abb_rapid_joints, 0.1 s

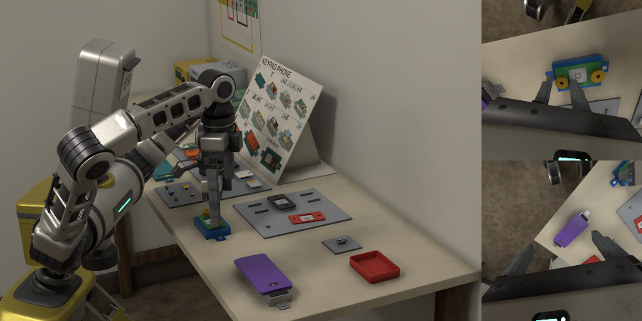R joints 153 21 -121 79 -34 102 -133, 386 -117 235, 0 0 -100, 0 100 0, 110. L joints 133 40 -106 127 124 -82 91, 296 118 42, 0 0 -100, -20 98 0, 33. Torso joints 221. Base. Camera 812 -1578 873, -24 90 -36, 97 24 -5
T_ROB_R: MoveAbsJ [153.1,20.9,-120.9,78.6,-34.3,101.8,-133.0], vmax, fine, tool0;
T_ROB_R: g_MoveTo 110.0;
T_ROB_L: MoveAbsJ [133.1,39.7,-106.0,127.0,123.8,-81.8,91.5], vmax, fine, tool0;
T_ROB_L: g_MoveTo 33.2;
Set_torso [220.8];
Set_base [0.0,0.0,0.0];

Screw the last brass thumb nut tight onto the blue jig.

T_ROB_R: MoveAbsJ [153.1,20.9,-120.9,78.4,-34.3,102.0,-133.1], vmax, fine, tool0;
T_ROB_L: MoveAbsJ [137.4,38.8,-110.4,127.1,125.8,-78.9,116.4], vmax, fine, tool0;
Set_base [-0.1,0.0,0.0];
